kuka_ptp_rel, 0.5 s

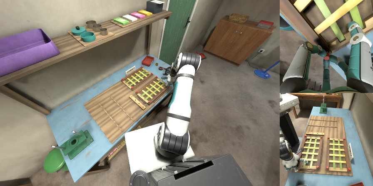R joints 32 57 79 0 44 30, 597 -329 58, 0 0 -100, 48 -88 0, 10, tips 0 -13 132, 89 -29 145, 8 11 132, -7 11 132, -89 -29 145. Torso joints 785. Base. Camera 12 166 881, 56 -16 -81, -27 -96 0

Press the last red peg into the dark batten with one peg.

PTP_REL {A1 -0.02, A2 1.72, A3 -0.80, A4 -0.03, A5 -0.88, A6 0.03}
GRIP(0.0)
